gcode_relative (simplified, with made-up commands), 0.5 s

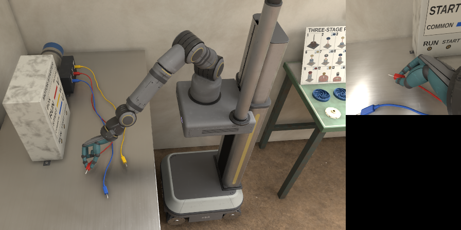R 541 358 48, 20 71 -68, 91 -39 -14, 1, tips 12 29 104, 13 48 105, 6 37 53. Base. Camera 357 981 943, -11 -68 -73, -99 12 4

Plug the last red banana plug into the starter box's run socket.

G91 G1 X6.4 Y-39.9 Z19.9 A3.7 B5.8 C-19.2 S0.0
M100 (thumb) 0.3 2.9 -2.0
M100 (index) 0.2 -2.3 -2.1
